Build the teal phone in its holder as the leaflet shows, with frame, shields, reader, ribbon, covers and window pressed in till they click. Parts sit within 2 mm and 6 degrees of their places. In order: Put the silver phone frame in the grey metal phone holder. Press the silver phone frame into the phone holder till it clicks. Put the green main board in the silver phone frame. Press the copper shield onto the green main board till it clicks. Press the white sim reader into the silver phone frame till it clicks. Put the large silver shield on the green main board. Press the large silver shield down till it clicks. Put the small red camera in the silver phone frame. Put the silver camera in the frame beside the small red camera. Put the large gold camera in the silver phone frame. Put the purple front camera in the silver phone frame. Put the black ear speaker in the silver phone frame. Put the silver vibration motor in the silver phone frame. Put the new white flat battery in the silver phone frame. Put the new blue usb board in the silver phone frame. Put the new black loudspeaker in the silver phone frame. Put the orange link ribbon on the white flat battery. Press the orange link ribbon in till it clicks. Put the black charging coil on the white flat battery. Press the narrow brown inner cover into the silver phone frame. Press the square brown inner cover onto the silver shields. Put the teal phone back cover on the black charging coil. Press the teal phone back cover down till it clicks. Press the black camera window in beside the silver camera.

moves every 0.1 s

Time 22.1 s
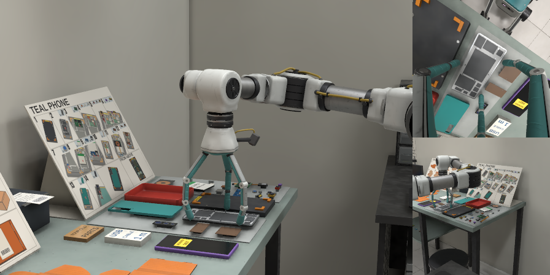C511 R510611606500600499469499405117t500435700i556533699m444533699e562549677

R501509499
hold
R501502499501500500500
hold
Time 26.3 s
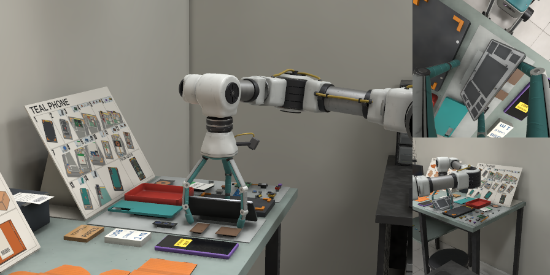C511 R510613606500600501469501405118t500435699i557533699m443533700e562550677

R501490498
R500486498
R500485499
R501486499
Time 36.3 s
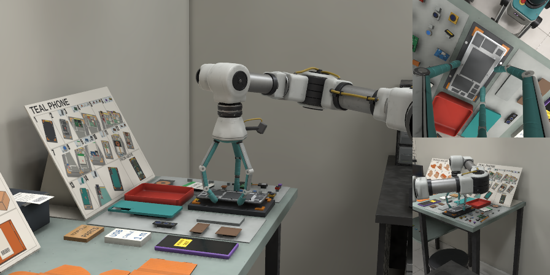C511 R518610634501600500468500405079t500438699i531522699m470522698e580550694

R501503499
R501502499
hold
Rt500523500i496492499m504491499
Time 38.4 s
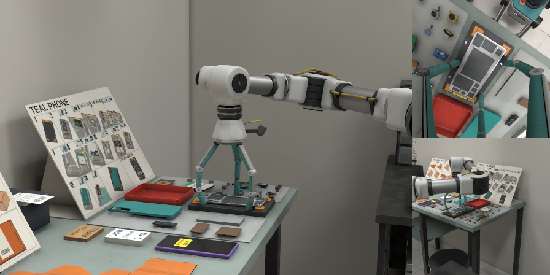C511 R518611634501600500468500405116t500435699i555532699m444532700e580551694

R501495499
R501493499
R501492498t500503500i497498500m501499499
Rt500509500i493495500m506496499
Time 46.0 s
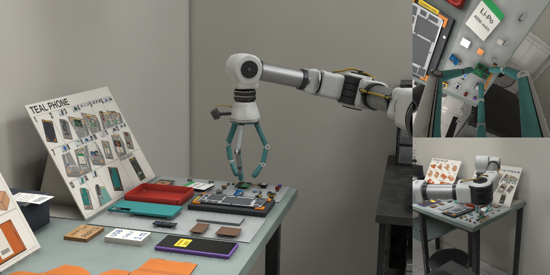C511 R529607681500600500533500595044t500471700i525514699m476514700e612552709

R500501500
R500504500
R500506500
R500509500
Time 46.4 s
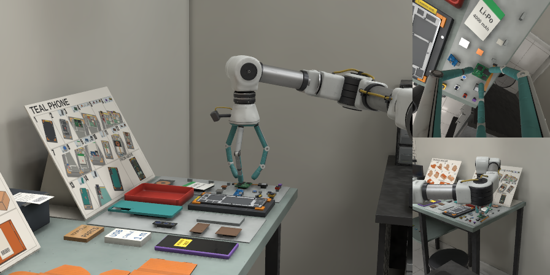C511 R529609681500600500533500595044t500471700i525514699m476514700e612552709

R500509499
R501508499
R501506499
R501504499
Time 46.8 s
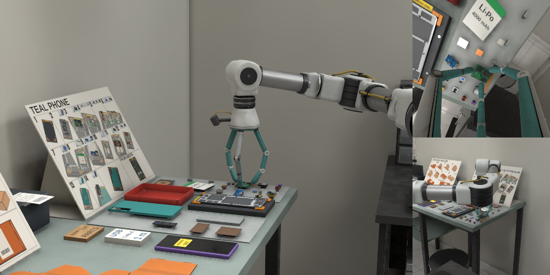C511 R529612681500600500533500595044t500471700i525514699m476514700e612553709

hold
hold
Rt500503500i498499500m503498500
Rt500505500i496498500m505497500
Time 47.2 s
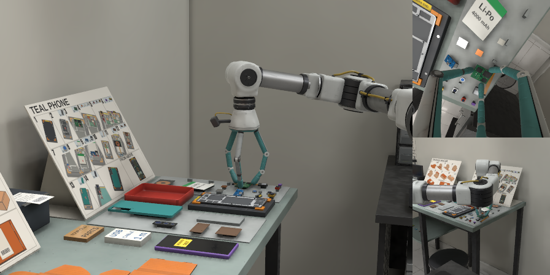C511 R529612681500600500533500595041t500473700i524514699m477513700e612554709

Rt500505500
Rt500505500i497498501m504498500
Rt500499500i496498501m500500499
Rt500498500i496497500
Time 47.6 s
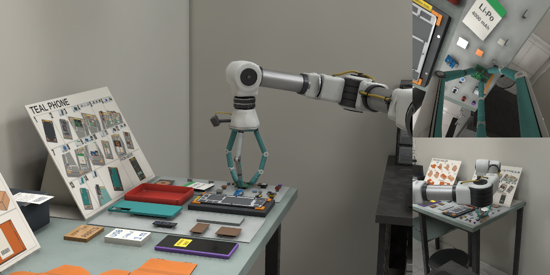C511 R529612681500600500533500595035t500476700i521512700m479512699e612554709

Rt500505499i494497498m507496498
Rt500510497i490494496m512494497
Rt500510498
hold
hold
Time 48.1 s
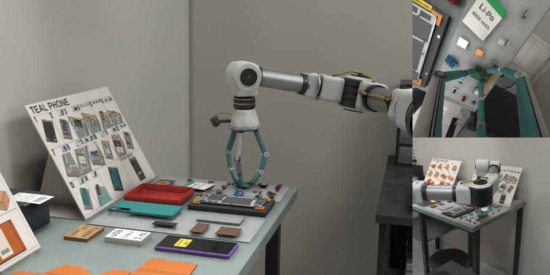C511 R529612681500600500533500595032t500479699i521510699m479512699e612554709

hold
R501499499
R501498498
R501498497
R503498494
R504498492
R504496492
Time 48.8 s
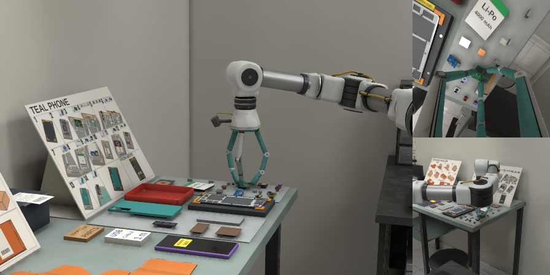C511 R530612680500600500533500595031t500481699i521510699m479511699e612554709

R503493494
R501488496
R501484498
R500484498
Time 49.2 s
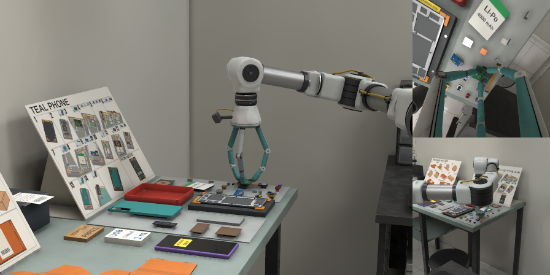C511 R530609679500600500533500595031t500481699i521510699m479511699e612553709

R499486497
R495491489
R490494478501500500500
R482497463
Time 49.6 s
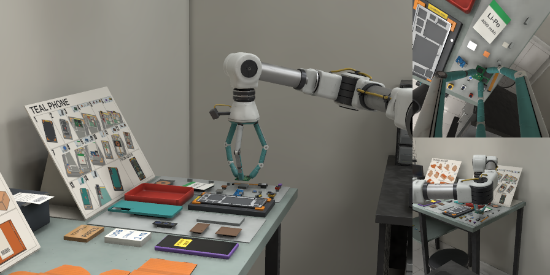C511 R528606675500600500533500595031t500481699i521510699m479511699e609552708

R475498451e459497483
R470499442e452496478
R468499438501500500500
R470499439
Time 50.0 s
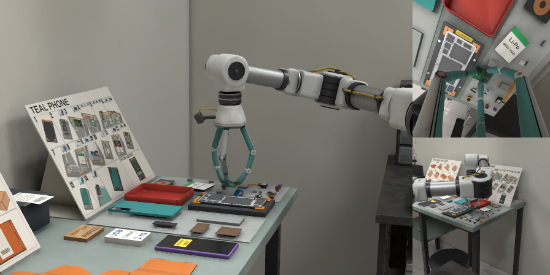C511 R517606658501600501533499595031t500481699i521510699m479511699e594551702

R472498444
R479498456
R486499469
R493500483
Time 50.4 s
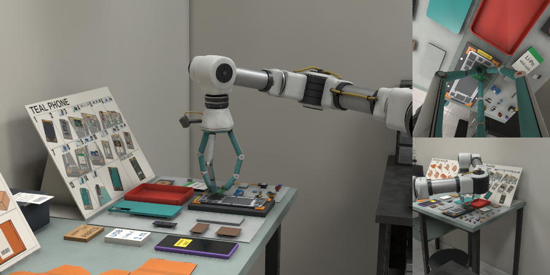C511 R510606645501600501533498595031t500481699i521510699m479511699e581550695

R497501492
R499502497
R500502499
R501502499
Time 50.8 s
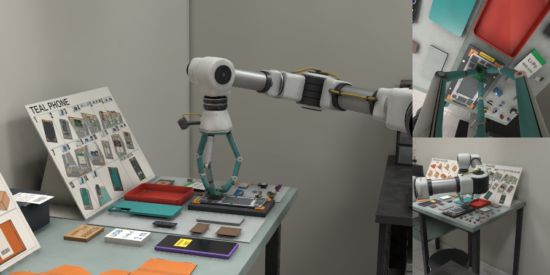C511 R509607644501600501533499595031t500481699i521510699m479511699e580550694

R501502499
hold
hold
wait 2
R501499499502500501500
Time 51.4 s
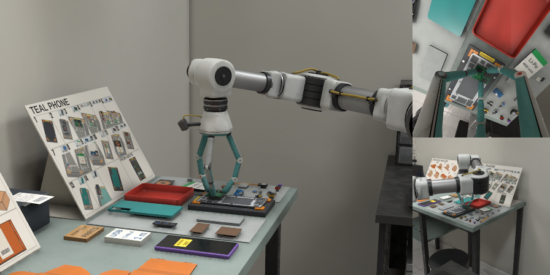C511 R509608644501600501533499595031t500481699i521510699m479511699e580551694

R501500499503500502500
R501501498504500503500
R501503498
R500504498502500502500
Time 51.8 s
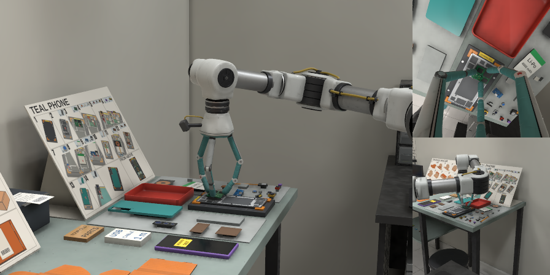C511 R509608644498600505533496594031t500481699i521510699m479511699e580550694

R500504499
R501503499
R501502499
R501502498
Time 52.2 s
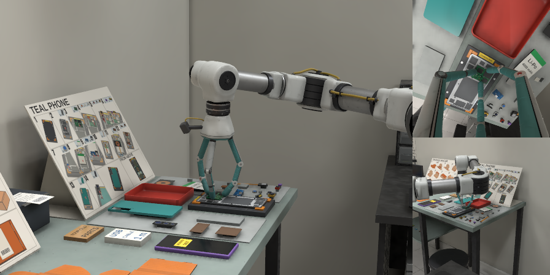C511 R509610644497600506533496594031t500481699i521509699m479510699e580551694

R501501496m512495497
R501500495
R501500495
R502500497
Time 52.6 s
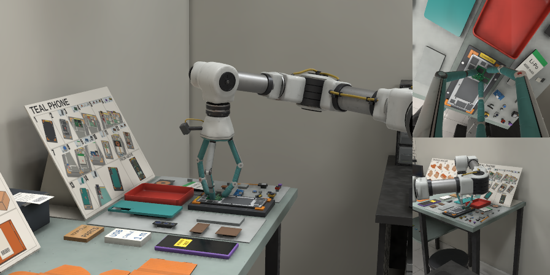C511 R509610643497600506533496594030t500482698i521509699m479511699e579551694

R502500498499500499500
R502500499
R500500500498500498500
R500501500497500498500
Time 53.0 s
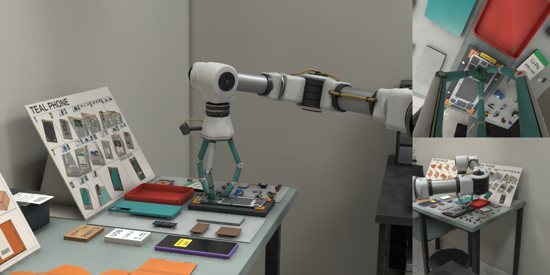C511 R509610643499600504533496594030t500482698i522509699m480511699e579551694

hold
R500500500
R500500500t500503499i489497497
Rt500500499i492499498m507496498
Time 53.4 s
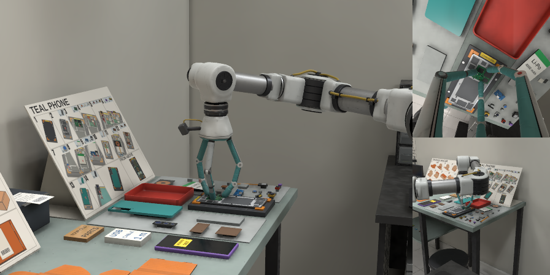C511 R509610643500600502533498594030t500482698i522509699m480511699e579552694

Rt500495500i498502499m501500499
R500499499500500500500t500491501i501504500m497503500
R500499499i502505501m496504501
Rt500495501m496504501
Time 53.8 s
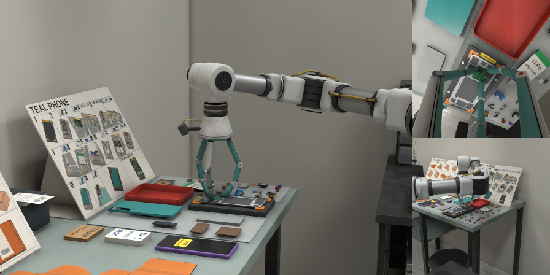C511 R509610643500600502533498594037t500476699i522513699m478512699e579552694

Rt500496501m496503501
R501498499t500497501
R501496499t500497501
R501493499
R500490499t500501500i501500500m501500500
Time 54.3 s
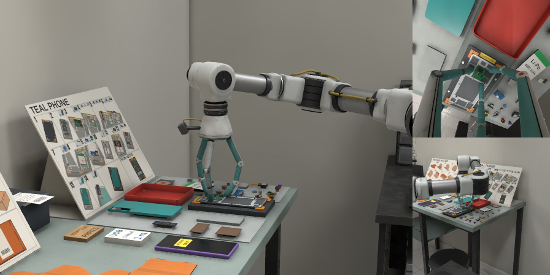C511 R509610644500600502533498594044t500471700i524514700m475515700e580552694

R500490499m501499500
R500491499
Rm501499500
Ri499500500
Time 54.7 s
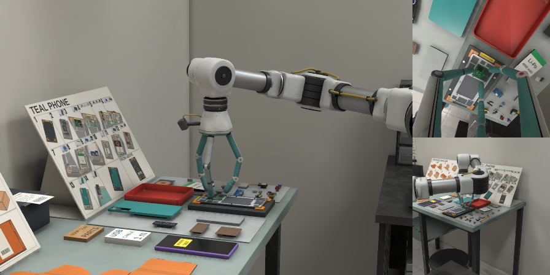C511 R509607644500600502533498594043t500473700i524514700m476514700e579551694

hold
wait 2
R501498500500501500500t500504500i497498500m503498500
R501497503500504500500t500509500i492495500m508496500
R502497507500510500500t500513500i489493500m511494500
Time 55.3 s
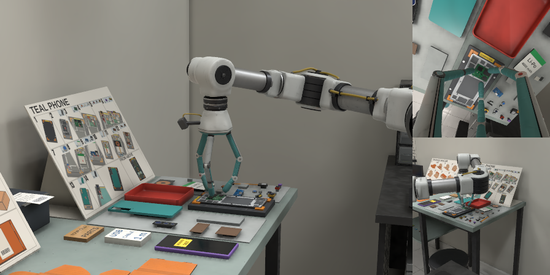C511 R509607644500600502534498594034t500477700i520512700m479512700e579550694

R504497516500521501500t500505498i494496498m506496498
R506498525500534501500t500502500i498499500m501499500
R507498535500546501500t500501500i499499500m501499500
R509498542499556501500t500507500i493496499m506497499e526500518
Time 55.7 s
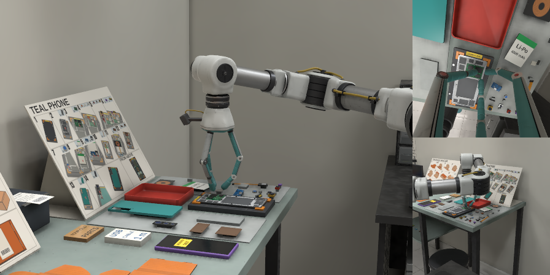C511 R510606650500600502556499583021t500483699i514508699m485508699e584551697

R509498546499562501500t500501500i498499500m501499500e528499518
R510497548499564501500t500502499i497498499m503499499
R509497547500562500500t500498501i502501501m499501501
R509498543500558500500
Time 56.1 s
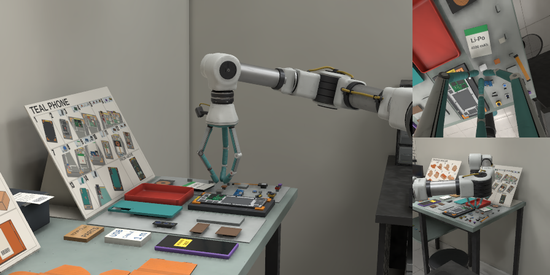C511 R514606666500600500598500521013t500487699i510506699m489507699e594550702

R507499536500549500500
R506500527500538500500
R504501516500524500500
R503502508
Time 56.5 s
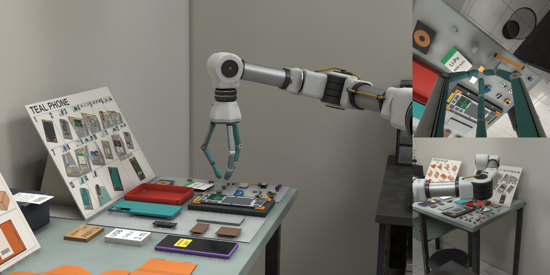C511 R516606676500600500597500476015t500486700i511506700m488507699e599551705

hold
R501501500
hold
hold
